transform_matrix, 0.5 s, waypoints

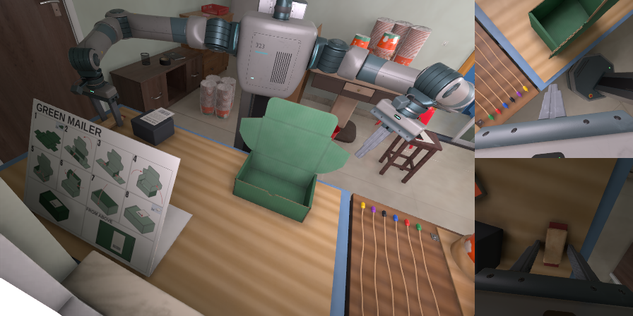R 362 -610 22, -12 3 -99, -19 -98 0, 68. L 478 329 175, 0 -24 -97, -72 -68 17, 0. Base. Camera 1070 -40 585, -74 -3 -67, -15 98 13
right matrix: 0.974 -0.189 -0.123 0.362 -0.187 -0.982 0.026 -0.610 -0.126 -0.002 -0.992 0.022; gripper: 0.068
left matrix: 0.698 -0.716 0.002 0.478 -0.695 -0.678 -0.240 0.329 0.173 0.166 -0.971 0.175; gripper: 0.000
base: 0.000 0.000 0.000

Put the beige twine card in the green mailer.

right matrix: 0.975 -0.189 -0.120 0.361 -0.188 -0.982 0.018 -0.610 -0.122 0.005 -0.993 0.021; gripper: 0.043
left matrix: 0.698 -0.716 0.003 0.478 -0.695 -0.678 -0.240 0.328 0.174 0.166 -0.971 0.175
